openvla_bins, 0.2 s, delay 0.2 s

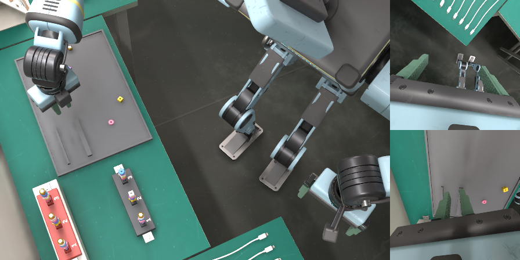R -335 -60 1328, -5 39 92, 74 -60 30, 20. L 270 165 1077, -4 39 92, -76 -60 22, 110. Base. Camera 2099, 4 -39 -92

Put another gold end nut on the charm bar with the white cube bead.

110 108 142 133 100 63 47 128 128 128 128 128 128 255 128 128 128
